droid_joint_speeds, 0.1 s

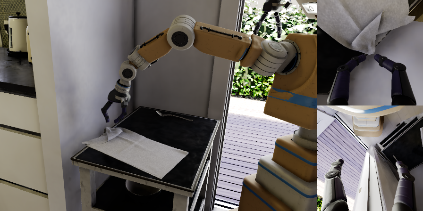R joints 156 -18 -129 53 67 103 -151, 281 45 1110, 0 0 -100, 0 100 0, 126, tips 0 -74 146, 0 74 147. L joints -53 125 -1 64 -24 24 20, 419 707 739, 23 22 -95, -1 97 23, 19, tips 0 18 146, 0 -18 147. Torso joints 346. Camera -581 973 1182, 85 -41 -34, -42 -91 5

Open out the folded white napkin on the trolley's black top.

[0.00, 0.00, 0.00, -0.01, -0.01, 0.00, 0.00, 0.00, 0.000, 0.000, 0.000, 0.000, 0.000, 0.000, 0.98, -0.14, -0.60, 0.61, -0.36, 0.02, -0.41, 0.85, 0.000, 0.000, 0.000, 0.000, 0.000, 0.000, 0.000]
